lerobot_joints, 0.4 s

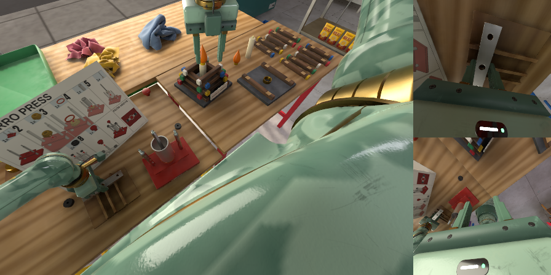R joints 127 62 -111 118 -109 108 -132, 402 -290 352, 1 1 -100, -49 -87 -1, 49. L joints 71 37 -103 91 90 -76 -8, 441 201 18, -1 0 -100, -100 0 1, 28. Torso joints 368. Base. Head -39 62. Camera 105 -41 613, 36 -29 -88, -63 -78 0
{"right_j1.pos": 126.6, "right_j2.pos": 62.2, "right_j3.pos": -110.8, "right_j4.pos": 118.2, "right_j5.pos": -109.2, "right_j6.pos": 108.4, "right_j7.pos": -131.9, "right_grip.pos": 44, "left_j1.pos": 71.4, "left_j2.pos": 37.4, "left_j3.pos": -102.6, "left_j4.pos": 91.1, "left_j5.pos": 90.0, "left_j6.pos": -76.2, "left_j7.pos": -7.9, "left_grip.pos": 25, "t1.pos": 368.1, "forward.pos": 0.0, "left.pos": 0.0, "turn_left.pos": 0.0, "pan.pos": -39.1, "tilt.pos": 62.1}

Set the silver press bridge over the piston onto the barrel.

{"right_j1.pos": 126.6, "right_j2.pos": 62.2, "right_j3.pos": -110.8, "right_j4.pos": 118.2, "right_j5.pos": -109.2, "right_j6.pos": 108.4, "right_j7.pos": -131.9, "right_grip.pos": 44, "left_j1.pos": 79.7, "left_j2.pos": 39.6, "left_j3.pos": -101.7, "left_j4.pos": 101.1, "left_j5.pos": 97.9, "left_j6.pos": -85.2, "left_j7.pos": -0.7, "left_grip.pos": 16, "t1.pos": 368.1, "forward.pos": 0.0, "left.pos": -0.1, "turn_left.pos": 0.0, "pan.pos": -39.1, "tilt.pos": 62.1}
